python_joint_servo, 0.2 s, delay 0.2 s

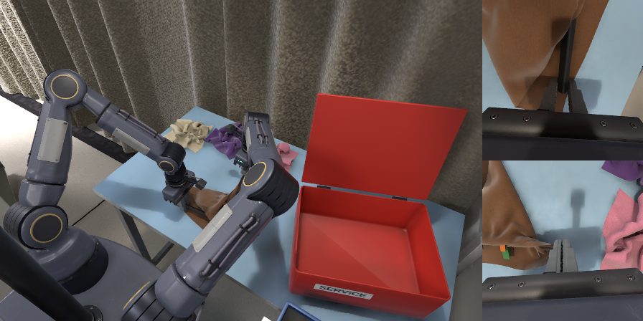R joints 5 55 32 68 -39 69 -58, 586 -79 88, 0 17 -99, 100 0 0, 1. L joints 2 47 33 111 -56 50 -18, 399 42 18, 1 -5 -100, -100 -5 0, 16. Torso joints 517. Base. Camera -18 -448 868, 59 37 -72, 54 -84 0
right.servo_j([0.080, 0.963, 0.555, 1.190, -0.673, 1.210, -1.010])
right.gripper.move(0.001)
left.servo_j([0.029, 0.826, 0.567, 1.944, -0.972, 0.867, -0.317])
left.gripper.move(0.016)
torso.move(0.517)
base.move(0.000, 0.000, 0.000)

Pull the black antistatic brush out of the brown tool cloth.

right.servo_j([0.079, 0.957, 0.557, 1.188, -0.670, 1.216, -1.011])
right.gripper.move(0.000)
left.servo_j([0.020, 0.812, 0.565, 1.981, -0.977, 0.850, -0.289])
left.gripper.move(0.000)
